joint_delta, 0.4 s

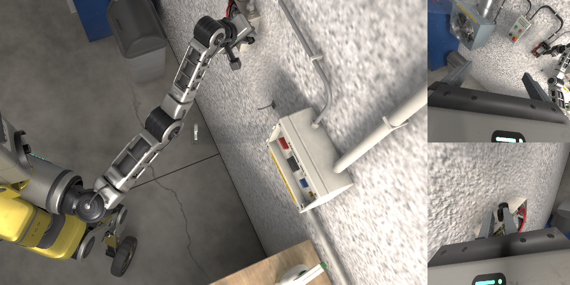R joints 105 21 -14 37 0 -98 -69, 628 -446 1331, 60 -37 -71, -51 50 -69, 21. L joints 60 77 26 132 -70 93 54, 271 275 1341, 85 -43 -30, -32 -88 35, 110. Torso joints 419. Camera -68 -556 2374, 33 8 -94, 37 -93 5

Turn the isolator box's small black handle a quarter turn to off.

R540492493415494547495497 L500502497500499497500500
